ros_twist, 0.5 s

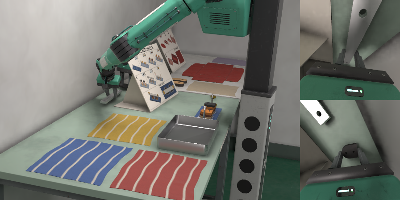R 641 -269 28, 1 1 -100, 96 -28 1, 49. L 607 -35 29, 8 -52 -85, 99 15 0, 30. Base. Camera -390 1933 614, 36 -90 -26, -92 -39 6

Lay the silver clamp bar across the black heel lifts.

right_twist: {linear: {x: 0.000, y: 0.002, z: 0.036}, angular: {x: 0.00, y: 0.00, z: 0.00}}
right_gripper: {position: 0.037}
left_twist: {linear: {x: 0.000, y: 0.001, z: 0.038}, angular: {x: 0.00, y: 0.00, z: 0.00}}
left_gripper: {position: 0.012}
cmd_vel: {linear: {x: 0.000, y: 0.000}, angular: {z: 0.000}}
